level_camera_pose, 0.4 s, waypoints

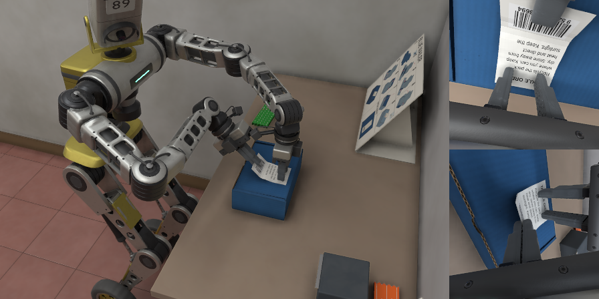R 84 874 1033, 67 71 -23, 67 -71 -22, 0. L 163 894 1007, 0 100 0, 32 0 95, 30. Base. Camera 985, 0 63 78, 100 1 0
R521718508567571477567429478000 L541724502500600500532500595030 B500500500

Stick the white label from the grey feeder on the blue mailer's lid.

R521718508567571478568430478014 L541725502500600500532500595030
